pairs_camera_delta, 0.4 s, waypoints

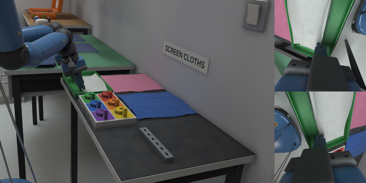R -238 -20 1304, 24 86 46, 89 -39 25, 2. L -307 -79 1455, 25 86 45, -89 39 -25, 2. Base. Camera 472, 7 -94 -34

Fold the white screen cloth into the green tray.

R: position x=-2 y=+4 z=+0 grip=-1 | L: position x=-2 y=+3 z=+0 grip=+2 | base forward=+0 left=+0 turn_left=+0.0
